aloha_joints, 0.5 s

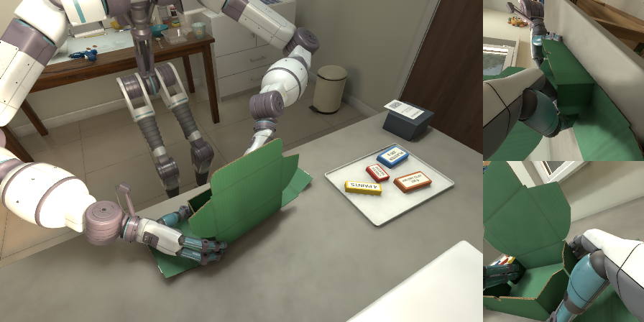R joints 54 56 -54 96 130 -17 -9, 708 -177 805, 0 89 -46, 100 3 7, 119, tips 21 -24 146, 30 137 148, 5 136 151. L joints 69 44 -67 112 32 -38 -31, 721 33 820, 73 3 -69, -4 100 0, 0, tips 21 -47 153, 29 -64 154, 6 -66 154. Torso joints 455. Base. Camera 1101 -299 1420, -61 39 -69, 58 82 -5
[1.206, 0.760, -1.170, 1.954, 0.557, -0.662, -0.542, 0.00, 0.021, -0.047, 0.153, 0.029, -0.064, 0.154, 0.006, -0.066, 0.154, 0.945, 0.980, -0.939, 1.671, 2.277, -0.295, -0.151, 1.00, 0.021, -0.024, 0.146, 0.030, 0.137, 0.148, 0.005, 0.136, 0.151, 0.455, 0.000, 0.000, 0.000]

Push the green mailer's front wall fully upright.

[1.207, 0.758, -1.174, 1.951, 0.561, -0.662, -0.545, 0.00, 0.021, -0.045, 0.153, 0.029, -0.065, 0.154, 0.006, -0.067, 0.154, 0.946, 0.977, -0.939, 1.668, 2.274, -0.306, -0.156, 1.00, 0.018, 0.003, 0.152, 0.030, 0.120, 0.153, 0.006, 0.121, 0.154, 0.455, 0.000, 0.000, 0.000]
